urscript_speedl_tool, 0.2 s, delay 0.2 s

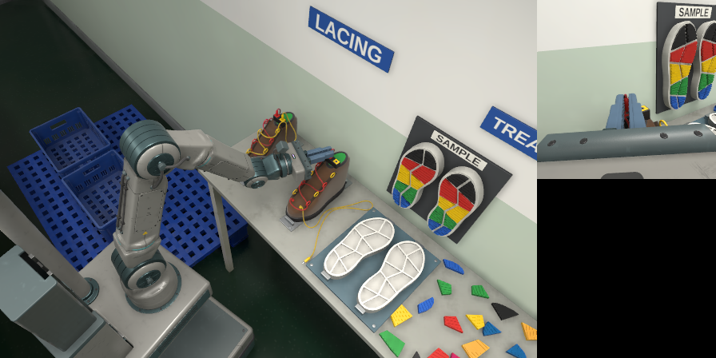R 169 836 738, 95 -2 32, 32 0 -95, 7. Camera 1034, 0 79 61, 100 0 0

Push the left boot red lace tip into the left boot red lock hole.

speedl(in_tool([-0.021, 0.001, 0.000, 0.00, 0.00, 0.00]), a=5)
rq_move(254)
